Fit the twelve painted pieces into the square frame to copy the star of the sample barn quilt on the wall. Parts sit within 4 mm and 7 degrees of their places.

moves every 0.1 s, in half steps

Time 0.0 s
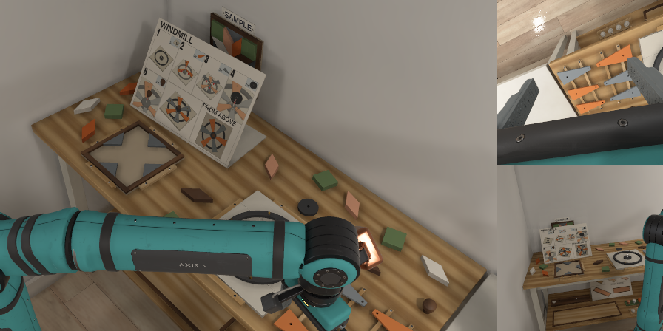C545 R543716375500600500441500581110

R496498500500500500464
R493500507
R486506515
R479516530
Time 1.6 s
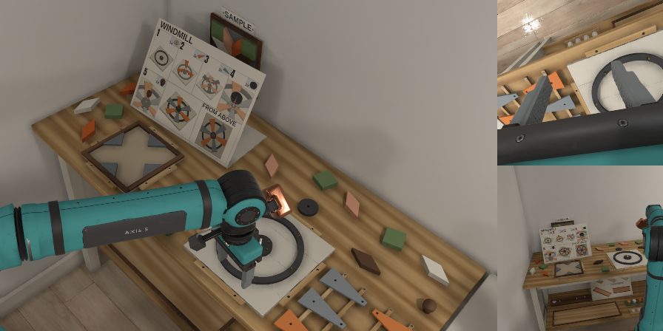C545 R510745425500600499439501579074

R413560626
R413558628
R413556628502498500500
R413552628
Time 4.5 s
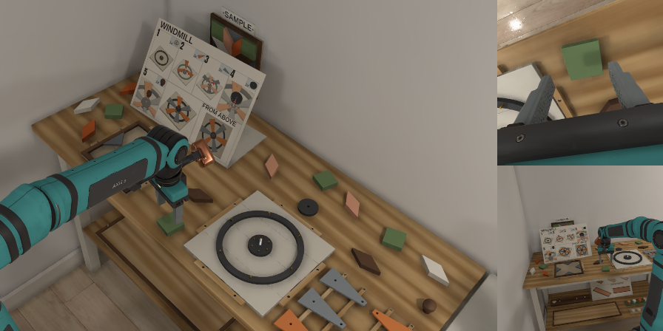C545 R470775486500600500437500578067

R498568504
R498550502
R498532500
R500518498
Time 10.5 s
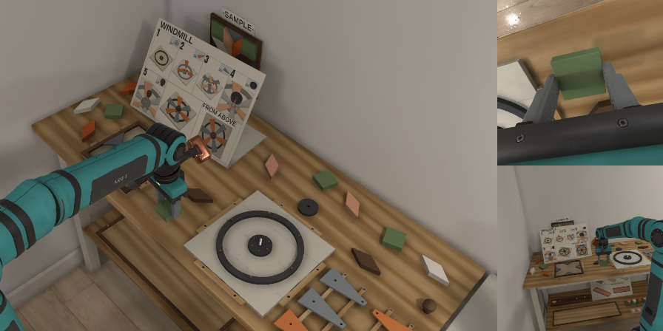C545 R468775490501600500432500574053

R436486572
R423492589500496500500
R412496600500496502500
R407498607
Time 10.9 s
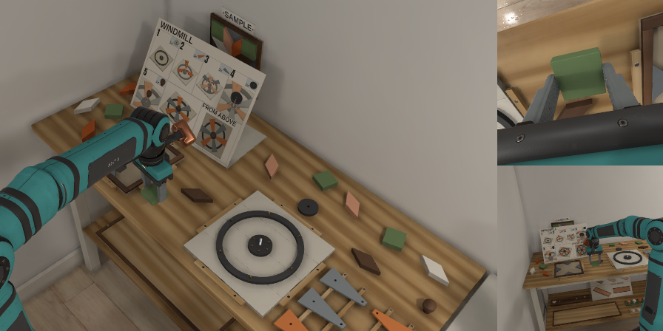C545 R456773503501600499431501572053

R405498607502496502500
R412500600
R419504588502496500500
R434510572
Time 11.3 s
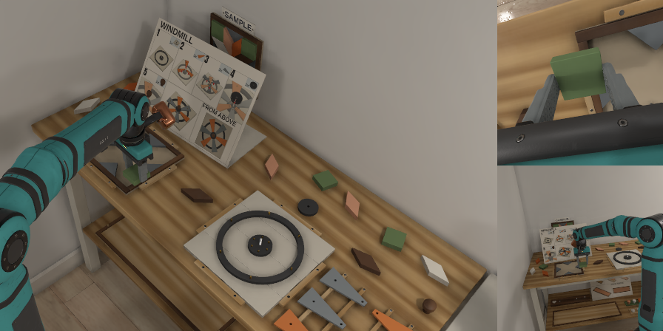C545 R442774520501600500429501571053

R450518555
R471520533
R484520517
R494512503
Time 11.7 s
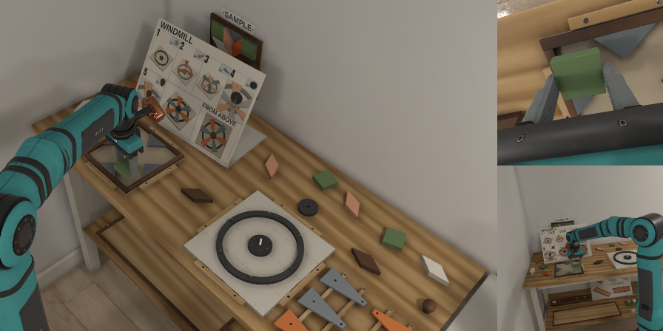C545 R436777527501600500429501570053

R498506500
hold
hold
hold
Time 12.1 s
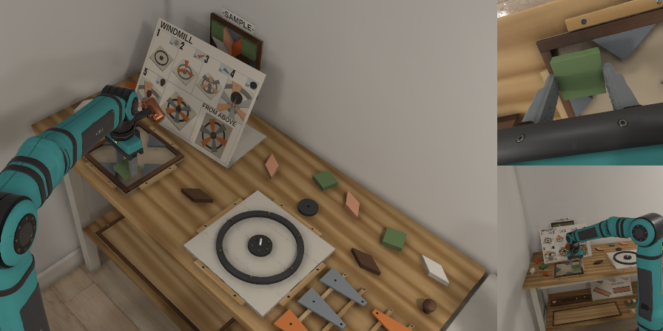C545 R435778527500600500429500570053

R503504494500498502500
R503512490500496502500
R503514490
R503510494
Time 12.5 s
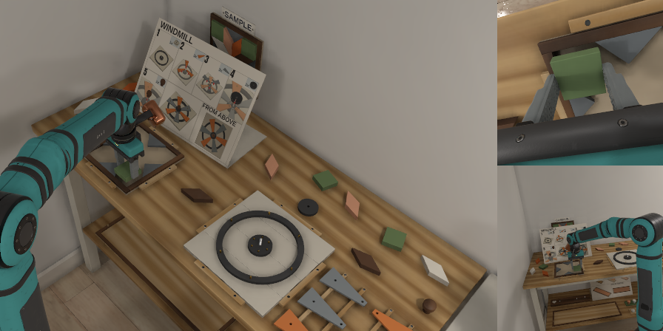C545 R436780526500600500428500569053

R500512496
R500516498
R500518498
R500518498
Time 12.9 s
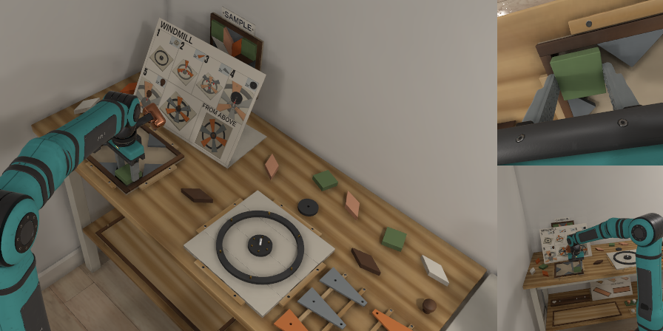C545 R436783526500600500428500569053

R500514496
R499510494
R499506492
hold
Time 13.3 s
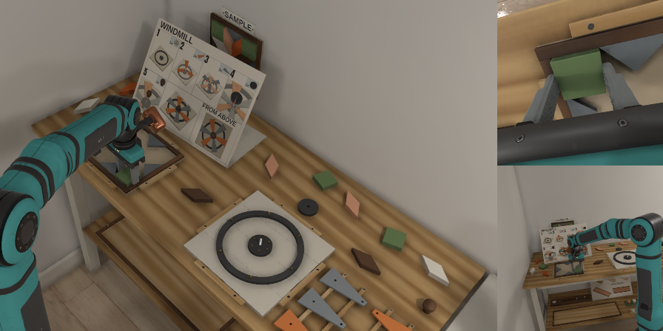C545 R436785526500600500428500569053

hold
R500498496
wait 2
R500498496500500500510
R500498498500500500508
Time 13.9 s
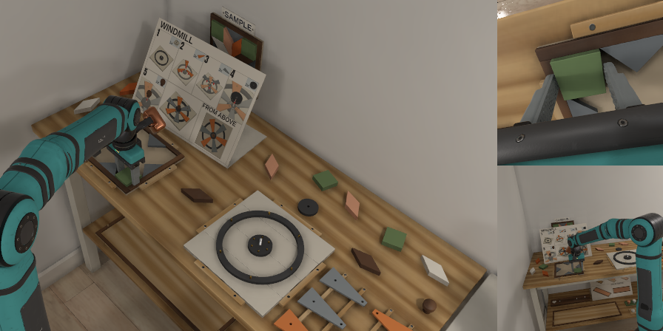C545 R436785526500600500428500569064

hold
hold
R498490498
R498478498
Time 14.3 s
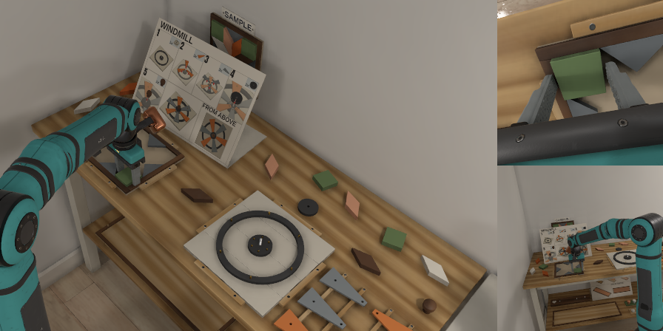C545 R436785526500600500428500569061

R505460494500496500500
R515442493500492500500
R539432488500484500513
R568430481500476500500
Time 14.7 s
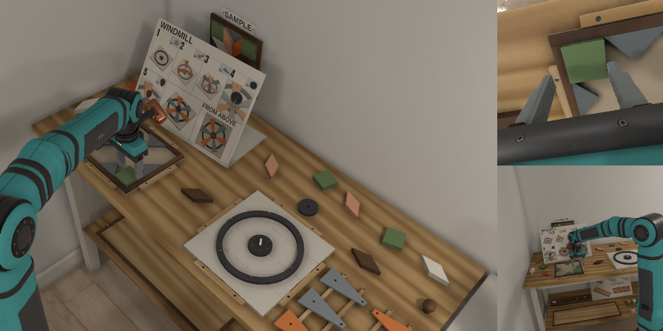C545 R439776525500600500424500565074

R601438474500468498500
R628450465500460498500
R647464461500456498500
R657476458500454500500
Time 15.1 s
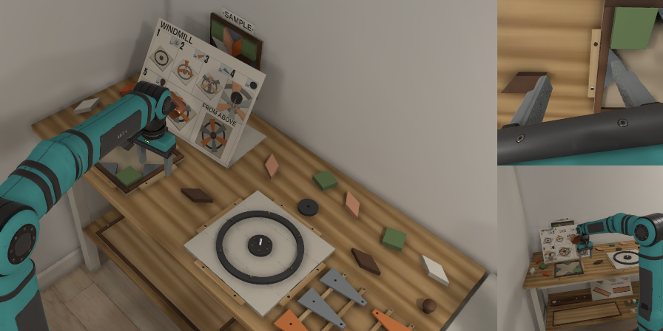C545 R460769520500600500412500547074

R661486458500452500500
R663492458500452498500
R663496456500452498500
R663496456500452498500
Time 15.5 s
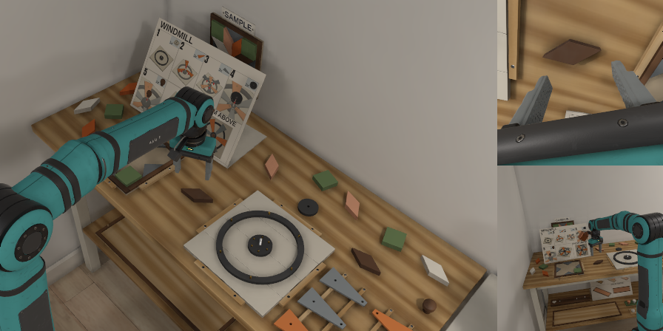C545 R486768514499600500402499522074

R665498456500452498500
R665498456500452498500
R665500456498452498500
R663498456498452498500
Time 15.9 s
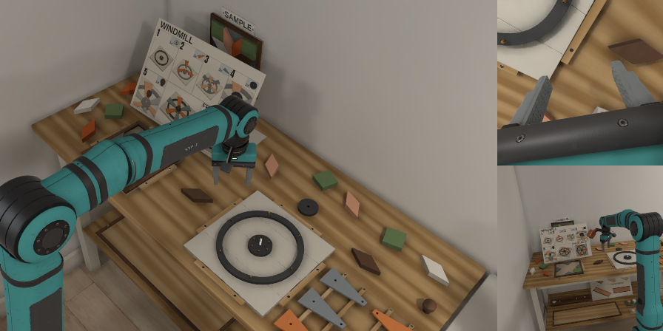C545 R512768507499600500400499495074

R663498458498452498500
R663498458500452498500
R665498458500452498500
R663500458500452498500
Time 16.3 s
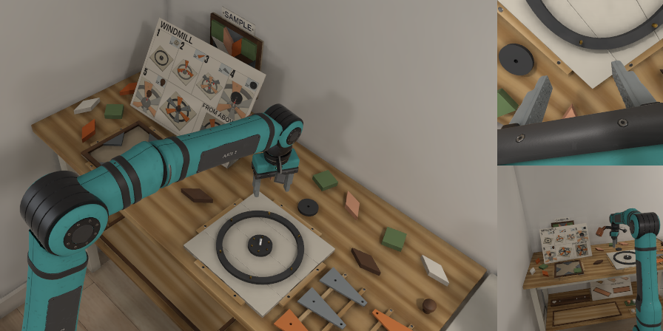C545 R539767501500600500405500468074

R663500458498452498500
R663498458498454498500
R663498458500454498500
R663498458500454498500
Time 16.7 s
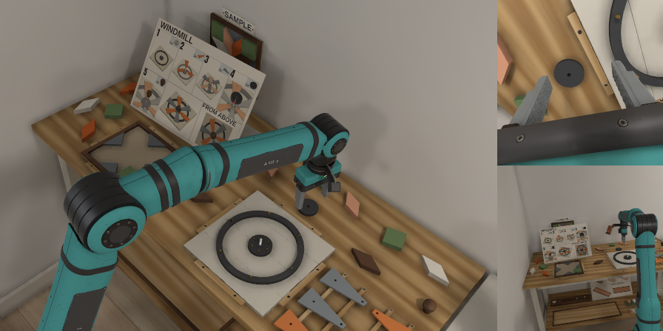C545 R565767495500600501417500444074

R663498458500452498500
R663498458498452498500
R661498458498452500500
R661500458498452498500
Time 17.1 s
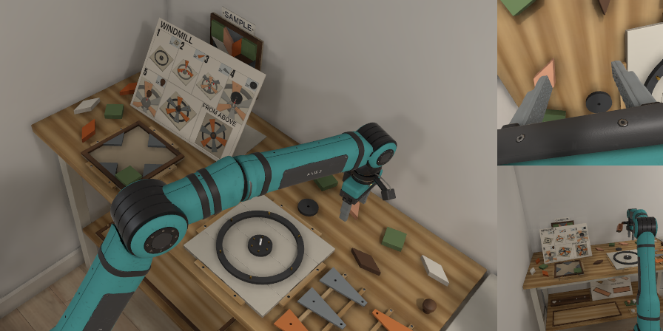C545 R592767488499600500435500424074

R655502461500456498500
R640506464500460498500
R618514470500466498500
R591524477498472498500
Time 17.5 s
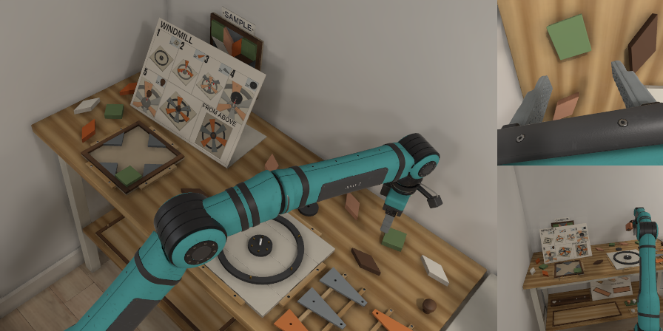C545 R614769482500600501454501411074

R562528484498480498500
R533528493
R512520497
R502512498
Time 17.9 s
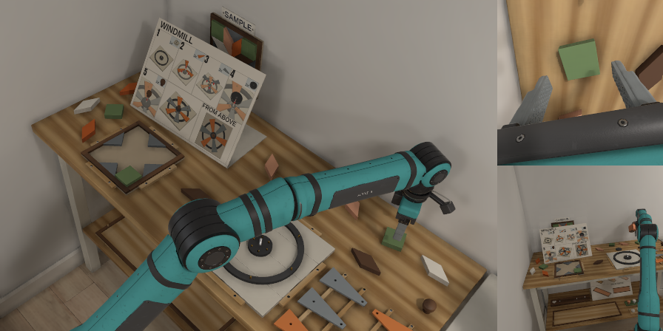C545 R620774481500600500460500408074

hold
hold
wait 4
R496496504
hold
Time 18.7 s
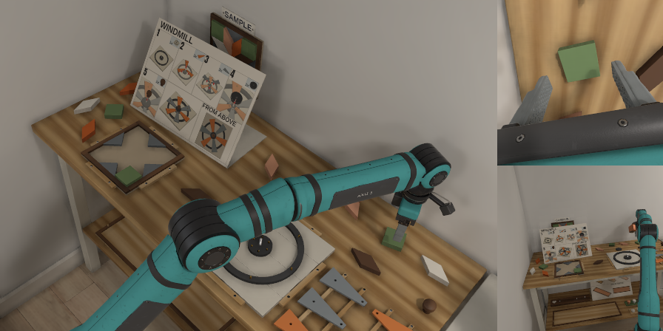C545 R620774481500600500460500409074

hold
hold
R498496500
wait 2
R496512502500500500493
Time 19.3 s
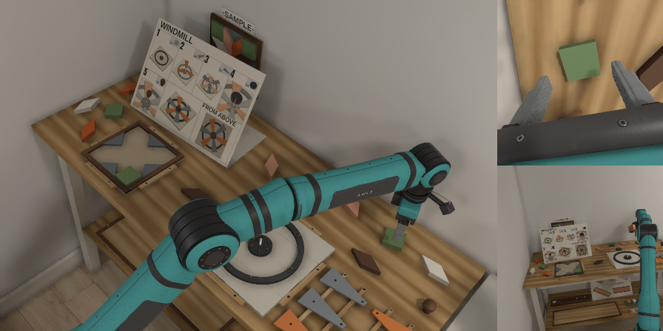C545 R620774481500600500460500409074

R494530501
R494544501
R494548501
R494546501500502500500
